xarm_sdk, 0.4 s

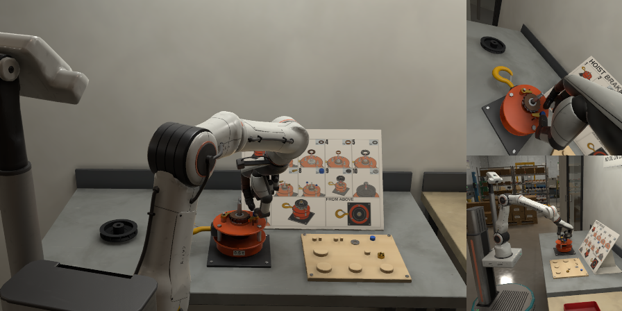R 640 -44 937, 1 0 -100, 80 60 0, 6, tips 24 47 155, 25 86 157, 9 62 96, -15 59 82, -31 57 75. Base. Camera -734 -374 1648, 90 26 -36, 27 -96 0
arm.set_servo_cartesian([640.3, -43.6, 937.3, 179.8, 0.4, 126.8])
arm.set_gripper_position(38)
arm.move_thumb(23.8, 46.7, 154.6)
arm.move_index(25.0, 86.0, 156.8)
arm.move_middle(9.5, 62.3, 95.8)
arm.move_ring(-14.6, 59.4, 82.4)
arm.move_little(-31.2, 56.5, 75.4)
base.move(0.0, 0.0, 0.0)

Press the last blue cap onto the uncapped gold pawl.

arm.set_servo_cartesian([641.0, -46.4, 950.5, 179.8, 0.4, 126.8])
arm.set_gripper_position(44)
arm.move_thumb(24.7, 45.9, 154.8)
arm.move_index(24.8, 87.5, 156.6)
arm.move_middle(8.8, 62.4, 103.1)
arm.move_ring(-14.2, 58.5, 91.0)
arm.move_little(-29.7, 55.5, 82.7)
base.move(-0.1, 0.1, 0.0)
